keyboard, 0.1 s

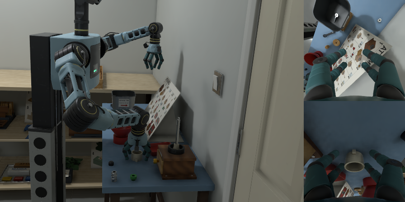R -29 624 1349, -1 94 34, -100 0 -1, 67, tips 19 -42 131, 19 42 131, -19 31 132, -19 -31 132. L 27 317 1910, 0 100 0, 75 0 66, 37, tips 19 26 131, 19 -26 131, -19 -26 131, -19 26 132. Base. Camera 653, 2 27 96, 100 -6 0

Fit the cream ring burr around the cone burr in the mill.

R> r12 s1 L> x1
